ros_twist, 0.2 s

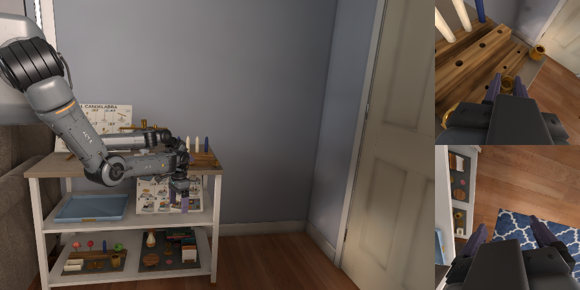R 533 -33 669, 0 0 -100, 0 -100 0, 94. L 725 200 789, 76 5 -64, 6 -100 0, 30. Base. Camera -19 -1025 1225, 58 78 -24, 81 -59 5

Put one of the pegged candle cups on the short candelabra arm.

right_twist: {linear: {x: 0.000, y: 0.000, z: 0.000}, angular: {x: 0.00, y: 0.00, z: 0.00}}
right_gripper: {position: 0.094}
left_twist: {linear: {x: 0.000, y: 0.000, z: 0.005}, angular: {x: 0.00, y: 0.00, z: 0.00}}
left_gripper: {position: 0.016}
cmd_vel: {linear: {x: 0.000, y: 0.000}, angular: {z: 0.00}}
